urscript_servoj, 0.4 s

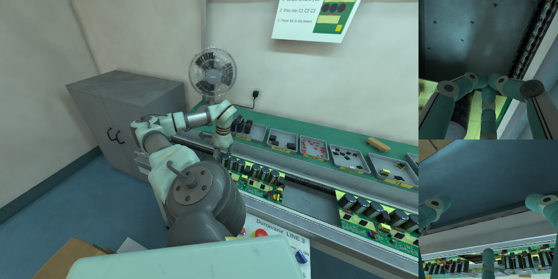R joints 104 25 -117 117 -127 62 168, 472 -24 127, 32 22 -92, -13 97 19, 100, tips 0 -58 147, 50 29 147, -50 29 147. L joints 112 125 -109 114 -142 118 55, 127 625 76, 0 0 -100, -25 97 0, 0, tips 0 8 146, 7 -4 146, -6 -3 145. Torso joints 287. Base. Head 84 38. Camera 12 109 606, 9 77 -63, 99 -10 1
servoj([1.8121, 0.4363, -2.0464, 2.0492, -2.2202, 1.0862, 2.9404]) # right
rq_move(75) # right
set_thumb([0.000, -0.058, 0.147]) # right
set_index([0.050, 0.029, 0.147]) # right
set_middle([-0.050, 0.029, 0.147]) # right
servoj([1.9622, 2.1804, -1.9015, 1.9892, -2.4865, 2.0513, 0.9666]) # left
rq_move(255) # left
set_thumb([0.000, 0.008, 0.146]) # left
set_index([0.007, -0.004, 0.146]) # left
set_middle([-0.006, -0.003, 0.145]) # left
set_torso([0.287])
set_base([0.000, 0.000, 0.0000])
set_head([1.4660, 0.6632])

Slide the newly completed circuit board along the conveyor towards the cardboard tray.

set_index([0.051, 0.028, 0.147]) # right
servoj([1.9773, 2.1587, -1.9239, 2.0015, -2.4872, 2.0511, 1.0029]) # left
rq_move(254) # left
set_thumb([0.000, 0.006, 0.145]) # left
set_index([0.003, -0.002, 0.144]) # left
set_middle([-0.004, -0.005, 0.144]) # left
set_base([0.000, 0.000, 0.0001])
set_head([1.4644, 0.6635])
